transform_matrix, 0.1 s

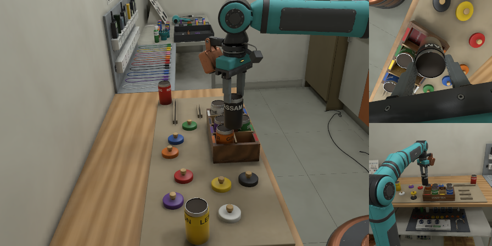R 643 81 1083, 0 1 -100, 45 89 0, 50. Camera 497 961 1466, 29 -84 -47, -95 -30 -5
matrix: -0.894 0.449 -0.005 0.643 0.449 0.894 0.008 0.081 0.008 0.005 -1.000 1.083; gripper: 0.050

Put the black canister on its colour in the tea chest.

matrix: -0.894 0.448 -0.001 0.678 0.448 0.894 0.000 0.015 0.001 0.000 -1.000 1.082; gripper: 0.040
